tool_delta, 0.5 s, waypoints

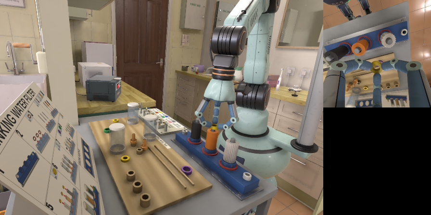R 177 222 518, 0 100 0, -30 0 -95, 23, tips 0 -21 132, 16 9 133, -16 9 132. Base. Camera 382, 2 31 95, 100 -6 0

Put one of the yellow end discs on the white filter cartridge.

R560503515500501469486t500505497i494495497m506495496 B500500500
